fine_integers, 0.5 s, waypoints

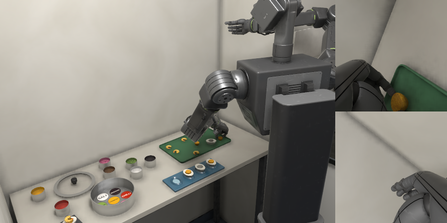R 503 16 655, 51 86 -2, 83 -50 -25, 81, tips 13 -10 103, 18 89 104, 3 90 105, -11 90 102, -24 88 86. L 560 24 25, 35 5 -94, -16 99 0, 14, tips 12 -20 104, 13 -57 106, 5 -36 62, -8 -34 55, -18 -33 50. Base. Camera -883 573 871, 90 -16 -40, -20 -98 -6
50252,1569,65535,-16558,-6759,-14041,8060,1252,-1035,10329,1775,8899,10427,330,8962,10528,-1055,8990,10218,-2366,8784,8576,55989,2428,2494,-2184,27723,387,1447,1239,-1972,10419,1274,-5720,10552,546,-3639,6213,-809,-3361,5501,-1794,-3279,4987,0,0,0

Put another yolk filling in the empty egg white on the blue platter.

50261,1561,65532,-16553,-6765,-14050,8060,1252,-1034,10329,1776,8898,10428,330,8961,10528,-1056,8989,10218,-2366,8784,8576,55656,2638,5506,-2255,27699,365,0,1337,-2499,10331,1358,-5232,10418,550,-3643,5867,-806,-3409,5162,-1750,-3331,4647,7,-14,-1
